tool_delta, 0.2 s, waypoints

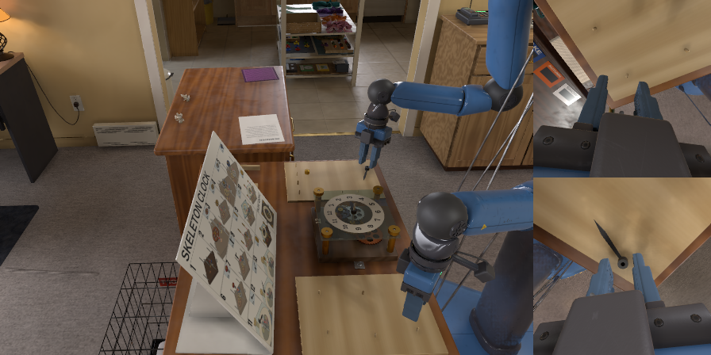R 296 712 1074, -7 99 -8, -73 0 68, 27. L 267 661 501, 0 100 0, 58 0 81, 35. Base. Camera 752, -1 58 81, 100 2 0

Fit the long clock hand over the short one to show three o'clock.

R499500507 L500500500 B500500500
